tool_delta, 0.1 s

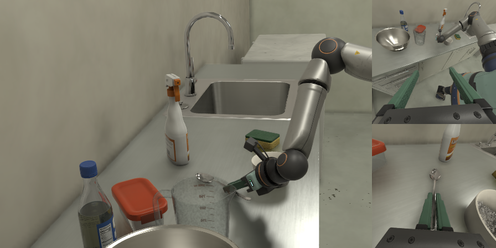R 77 574 1026, -56 55 62, 72 -5 69, 8. L 440 251 483, -46 61 65, 66 -25 71, 80. Camera 1499, -2 36 93, 100 7 0

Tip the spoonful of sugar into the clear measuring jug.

R500500500500500500492 L499500500
